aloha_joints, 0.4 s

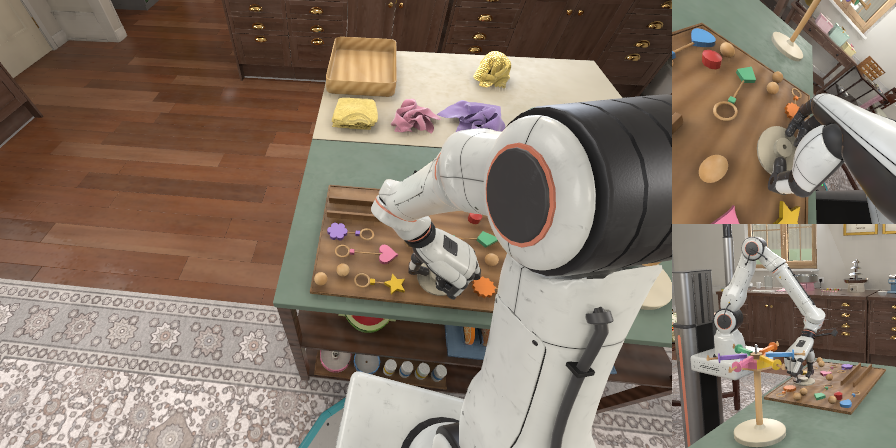R joints -23 18 128 -59 69 124, 456 30 792, 0 0 -100, -2 -100 0, 27, tips 24 33 154, 24 100 156, 9 62 105, -14 57 93, -31 56 84. Torso joints 449. Base. Camera 14 175 1513, 60 15 -79, 25 -97 0
[-0.405, 0.308, 2.229, -1.024, 1.204, 2.155, 0.20, 0.024, 0.033, 0.154, 0.024, 0.100, 0.156, 0.009, 0.062, 0.105, -0.014, 0.057, 0.093, -0.031, 0.056, 0.084, 0.449, 0.000, 0.000, 0.000]

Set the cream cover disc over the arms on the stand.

[-0.405, 0.312, 2.232, -1.027, 1.194, 2.167, 0.17, 0.024, 0.038, 0.154, 0.024, 0.099, 0.156, 0.008, 0.062, 0.105, -0.014, 0.057, 0.092, -0.030, 0.056, 0.084, 0.449, 0.000, 0.000, 0.000]
